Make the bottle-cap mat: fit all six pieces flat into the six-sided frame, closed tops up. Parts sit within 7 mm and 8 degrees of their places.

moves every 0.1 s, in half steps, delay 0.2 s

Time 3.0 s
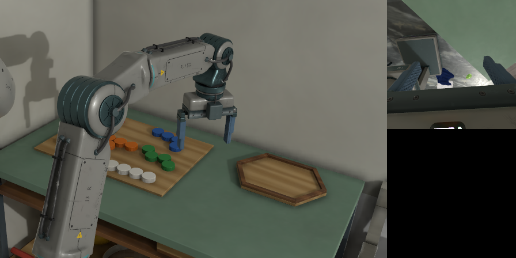C527 R514655530501600500592500540110e463602459

B500500543
B500500533
B500500522
B500500510
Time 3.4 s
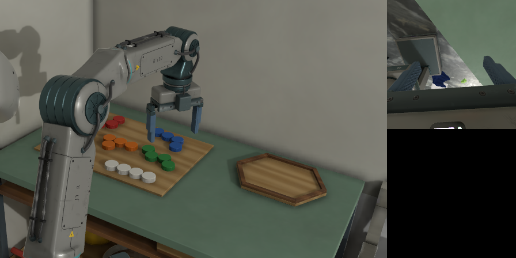C527 R497655536501600500585500552110e455602460

R503500499
hold
hold
hold
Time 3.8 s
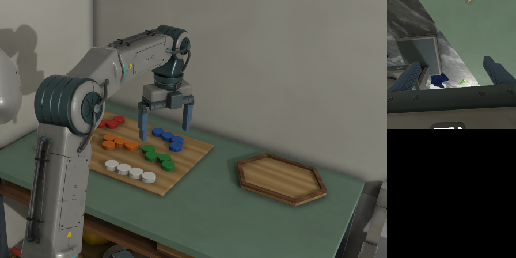C527 R493655537501600500584500555110e453602460

hold
B501500497
B504500490
B509500480
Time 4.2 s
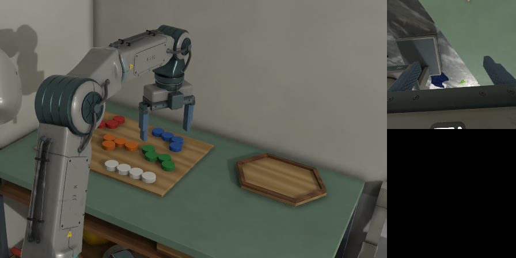C527 R494655537501600500584500555110e453602460

R502500501 B514500469
B518499459
B521499450
B524499443
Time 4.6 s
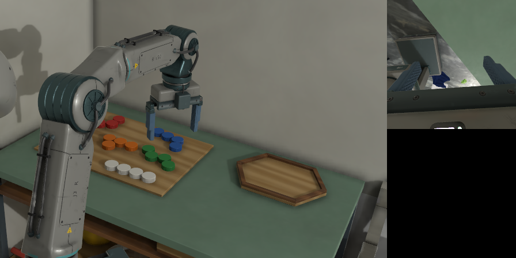C527 R499655538501600500587499549110e454602462

B527498437
R500500500 B531498429
R503500499 B533498423
B535497420
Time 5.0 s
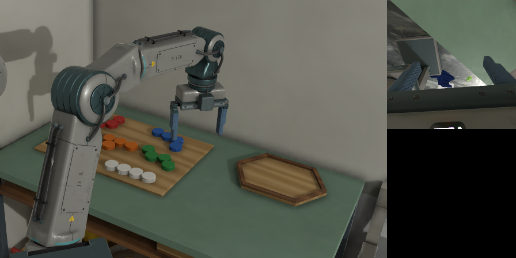C527 R515655538501600500594499534110e457602471

B536497416
B537497413
B538497414
B538497413
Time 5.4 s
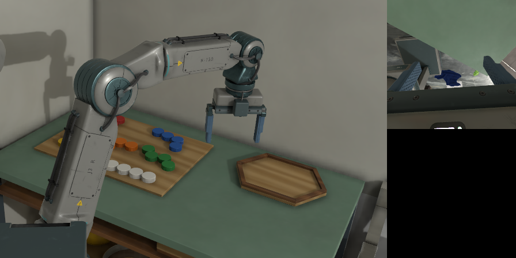C527 R537655534500600500599500512110e465602482

B537497415
B536497417
B535497421
B533497426
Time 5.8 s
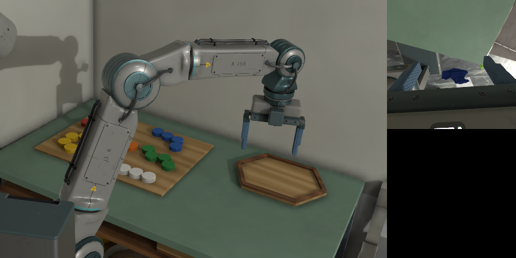C527 R558655525500600499599500487110e476602492

B530498432
B526498439
B523498447
B520498454
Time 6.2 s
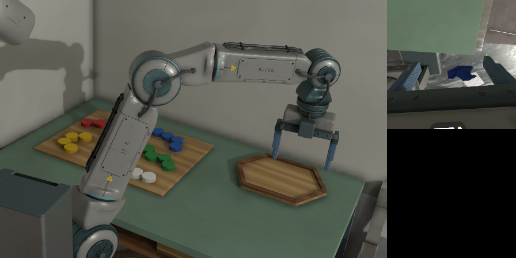C527 R574655513500600499594500467110e487602498

R499500502 B517499464
B512499474
B507499483
R497500501 B503499491
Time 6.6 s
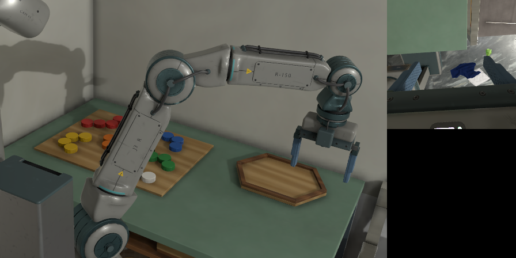C527 R583655505500600499590500456110e494602501

hold
R499500502
hold
hold
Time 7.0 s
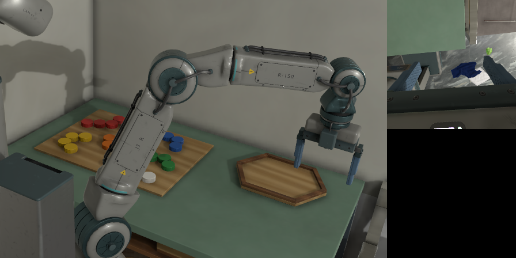C527 R583655504500600499589500454110e496602501

hold
R488504510500492500460 B500500500
R474510523499484502460
R454516544497472501460
R440522559496460500487
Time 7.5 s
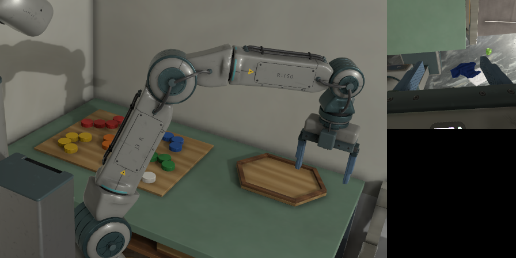C527 R582656505500600499590500457083e495602501

R424526571496452500500
R417528576495448502500
R416532578495444502500
R415532579496444500500
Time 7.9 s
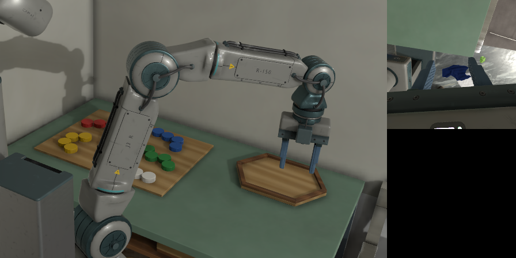C527 R569660517500600496599499484057e485598499

R415530579496444500500
R415530579496444500500
R417532580496444500500
R417532580495446497500
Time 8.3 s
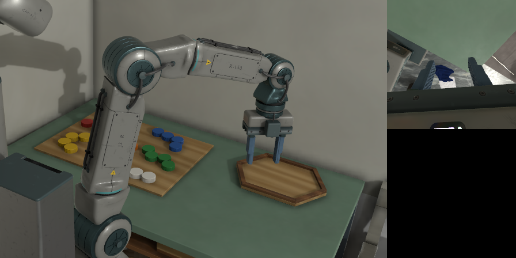C527 R552667533502600493597499524057e475596496

R417532580496446498500
R415532579496444498500
R418532579496444498500
R417530580497444496500
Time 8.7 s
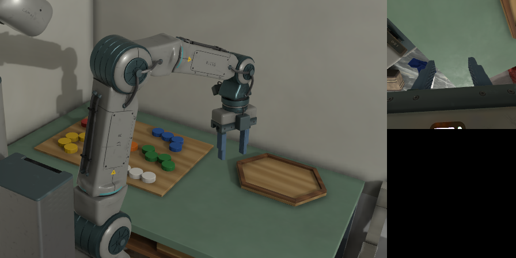C527 R535674550507599491581499559057e470595495

R417532580497446496500
R417532580497446496500
R419532581497444496500
R418532583500444496500
